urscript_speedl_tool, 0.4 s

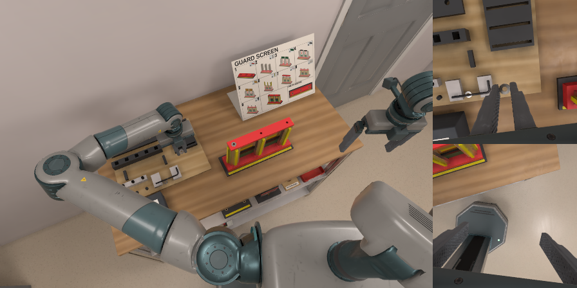R 434 706 352, 0 100 0, 100 0 -1, 128. L -171 942 464, 1 100 1, 91 -1 41, 19. Base. Camera 1084, -3 89 46, 100 3 0

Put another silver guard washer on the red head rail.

speedl(in_tool([0.000, -0.001, 0.000, 0.00, 0.00, 0.00]), a=5) # right
rq_move(0) # right
speedl(in_tool([-0.052, 0.172, -0.109, 0.00, 0.00, 0.00]), a=5) # left
rq_move(227) # left
set_base([0.000, 0.000, 0.000])
